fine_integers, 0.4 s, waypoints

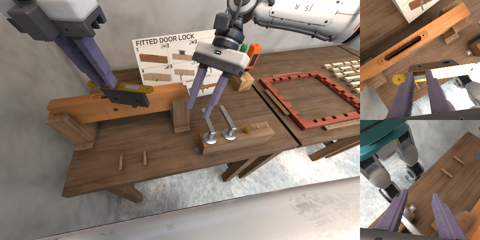R 392 -108 221, -41 40 -82, 78 62 -8, 48. L 434 117 319, 14 -8 -99, -36 -93 3, 23. Base. Head -10 53. Camera 143 -12 519, 59 -10 -80, -17 -99 0
39239,-10779,22113,-11317,-22873,-2559,4787,43381,11708,31891,30229,-5638,2384,2344,0,0,0,-1681,9277

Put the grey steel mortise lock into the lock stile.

38859,-19526,19712,-15031,-25965,134,2362,49996,15717,31095,31349,399,112,13,0,0,-3,-1675,9272
